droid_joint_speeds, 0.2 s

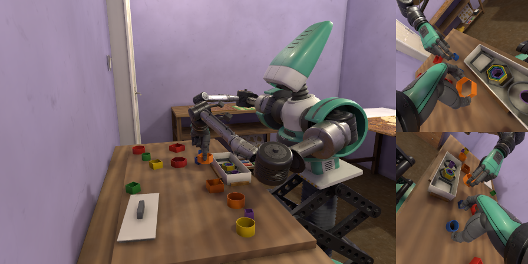R joints 126 86 -105 120 120 -67 -46, 430 -246 915, 2 1 -100, 25 97 1, 71, tips 15 4 124, 24 90 126, 7 90 126, -10 40 66, -22 39 59. L joints 89 24 -64 96 99 -81 -34, 462 -54 921, 0 1 -100, 22 98 1, 49, tips 15 -14 124, 24 -79 125, 6 -78 125, -10 -42 56, -22 -42 51. Torso joints 156. Base. Camera 681 980 1282, -18 -95 -24, -98 19 -3

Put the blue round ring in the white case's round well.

[-0.04, 0.07, 0.02, -0.11, 0.01, -0.05, -0.13, 0.26, 0.000, 0.000, 0.000, 0.000, 0.000, 0.000, 0.000, 0.000, 0.000, 0.000, 0.000, 0.000, 0.000, 0.000, 0.000, -0.13, 0.38, 0.01, 0.99, -0.31, 0.27, 0.99, 0.64, 0.000, 0.000, 0.000, 0.000, 0.000, 0.000, 0.000, 0.000, 0.000, 0.000, 0.000, 0.000, 0.000, 0.000, 0.000, 0.000, 0.000, 0.000, 0.00]
